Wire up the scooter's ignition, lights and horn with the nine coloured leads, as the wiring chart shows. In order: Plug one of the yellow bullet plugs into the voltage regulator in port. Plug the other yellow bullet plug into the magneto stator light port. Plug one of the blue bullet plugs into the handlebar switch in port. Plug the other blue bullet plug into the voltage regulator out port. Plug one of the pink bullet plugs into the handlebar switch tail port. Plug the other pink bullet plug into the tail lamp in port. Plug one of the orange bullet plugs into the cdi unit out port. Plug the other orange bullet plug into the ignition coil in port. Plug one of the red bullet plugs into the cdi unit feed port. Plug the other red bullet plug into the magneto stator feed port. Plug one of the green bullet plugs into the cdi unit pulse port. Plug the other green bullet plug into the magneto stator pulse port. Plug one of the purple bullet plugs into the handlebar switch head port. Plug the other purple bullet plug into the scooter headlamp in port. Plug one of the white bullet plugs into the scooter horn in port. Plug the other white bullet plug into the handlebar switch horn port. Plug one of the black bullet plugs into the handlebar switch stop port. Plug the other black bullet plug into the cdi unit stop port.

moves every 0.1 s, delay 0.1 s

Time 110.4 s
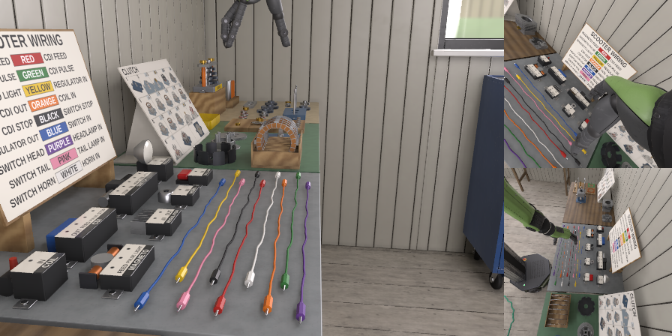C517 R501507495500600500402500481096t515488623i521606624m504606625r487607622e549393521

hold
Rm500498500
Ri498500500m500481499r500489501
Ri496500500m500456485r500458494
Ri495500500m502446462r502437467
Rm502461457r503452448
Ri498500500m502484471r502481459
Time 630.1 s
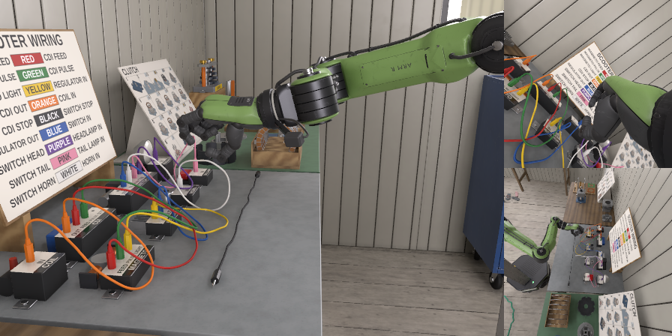C517 R475552447447577535417444497011t517529606i518566608m506543574r490540566e539529504

B514500492
B528500484
B542499477
B552499471
B558498469
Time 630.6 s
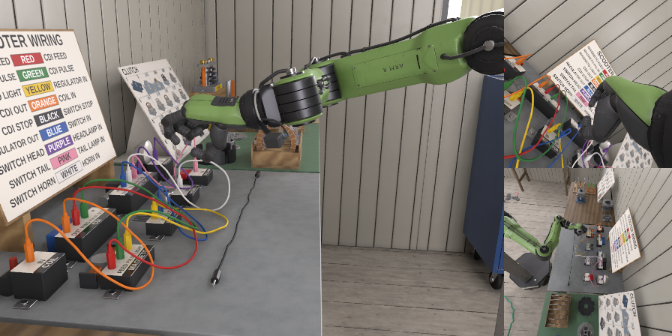C517 R467552446449577538417444501011t517529606i518566608m506543574r490540566e535529500

B559498468
R500500501 B555498470
B547499475
B536499482
R502499500 B522500489
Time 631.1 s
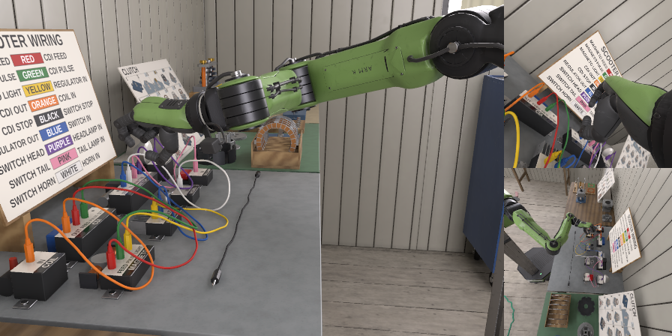C517 R449552444453577543417444510011t517529606i518566608m506543574r490540566e522529491

hold
R502498501
hold
hold
hold
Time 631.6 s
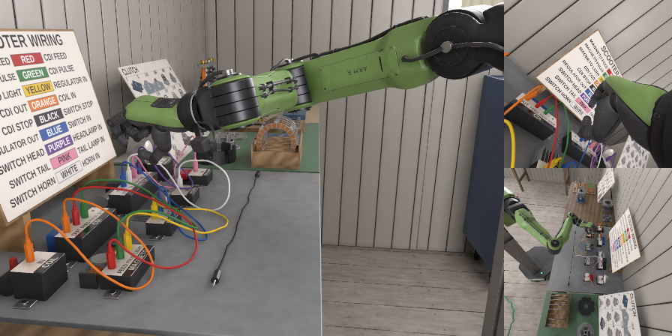C517 R448552444454577544418444511011t517529606i518566608m506543574r490540566e520529489

R506502493496499501500
R513503487491498503500
R518505481487497504500
R520506477485496504500
R522507475483495503500
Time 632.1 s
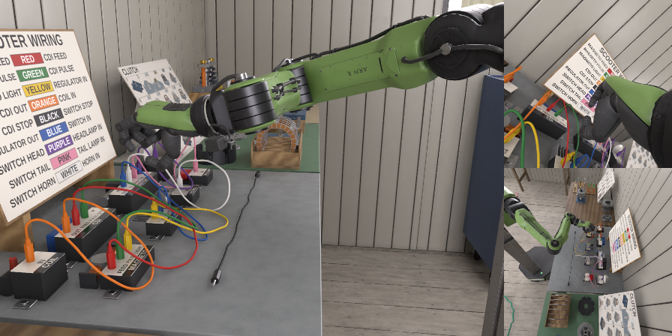C517 R453554437449580531420443516011t517529606i518566608m506543574r490540566e520529489

R523508476483495502500
R523510476483495501500
R523511477483494499500
R523514478483494498500
R523517479483493496500
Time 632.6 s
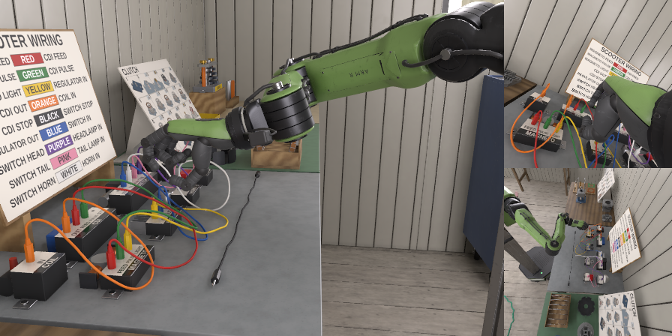C517 R465558423446584499418448525011t517529606i518566608m506543574r490540566e522529491

R524520480484493494500
R524523482484493492500
R523526484486493491500
R521528487488493489500e494478500
R519529490491494489500e492474498
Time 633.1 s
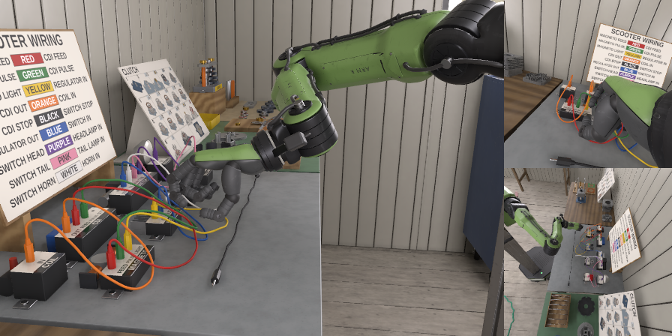C517 R478570413459586469410467527011t517529606i518566608m506543574r490540566e523523494

R516527493493494489500e492480496
R513523495495495490500e493486496
R511518497497496492500e493486495
R507511499e495490496
Re496494497
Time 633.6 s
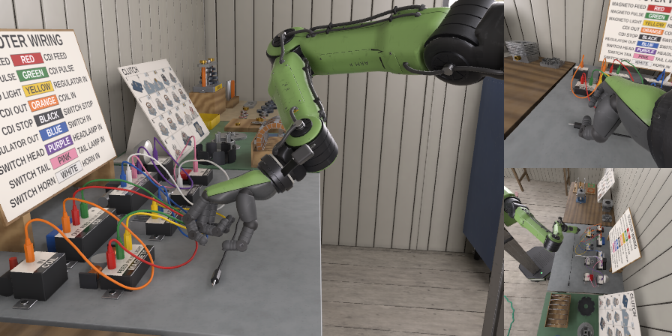C517 R485582409477587457403485521011t517529606i518566608m506543574r490540566e519514492

Re498496498
Re499497499
Re500499500
Re500499500
R500501499
R500506498499498498500
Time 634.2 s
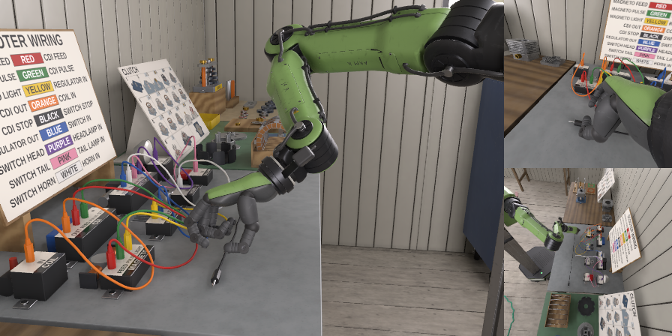C517 R486582410477587457403485521011t517529606i518566608m506543574r490540566e518513491

R499512497498496496500
R498517496497494495500
R499520496496493495500
R500517498496495497500
R500513499497497499500
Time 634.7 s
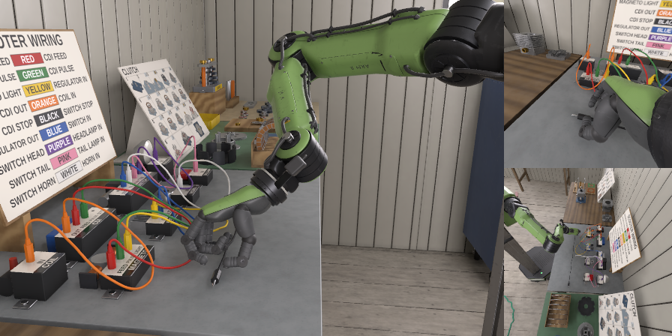C517 R485589408487587452401492514011t517529606i518566608m506543574r490540566e521517494

R500509499498498500500
R500506499
hold
R499503500500500500500t499502502i500496500
Rt499503502i500495500
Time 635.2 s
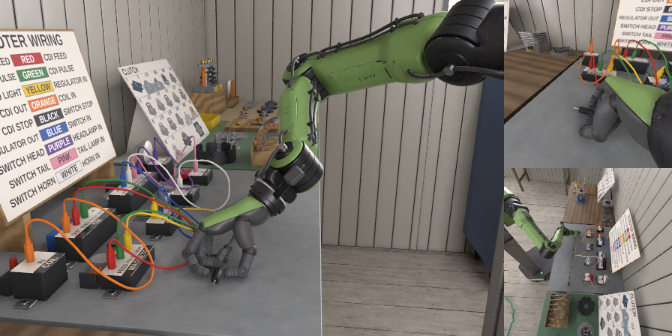C517 R486593407489585449401494510009t518530604i518566608m506543574r490540566e528526497

Ri500495500
Rt499502502i500495500
Ri501495500
Rt499501502i501495500
Ri500499500
